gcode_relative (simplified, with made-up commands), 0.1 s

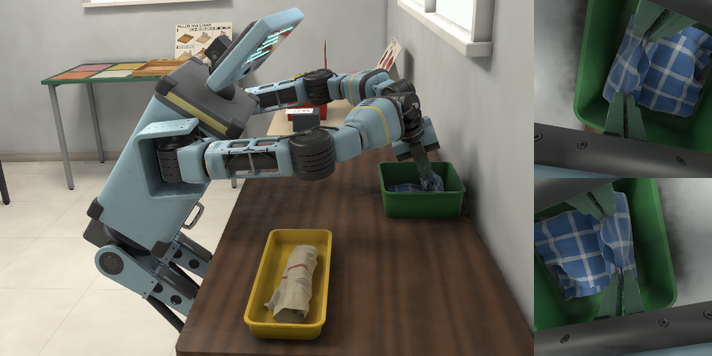R 702 -78 98, 36 13 -93, 93 -7 35, 5. L 706 12 97, 35 -12 -93, -94 -2 -35, 2. Base. Camera 474 -1522 645, -13 93 -35, 99 12 -6

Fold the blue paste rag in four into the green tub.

T1 G91 G1 X-7.9 Y0.7 Z-6.7 A0.0 B2.1 C0.0 S4.7
T2 G91 G1 X-8.1 Y0.6 Z-7.0 A0.0 B1.9 C-0.6 S3.1
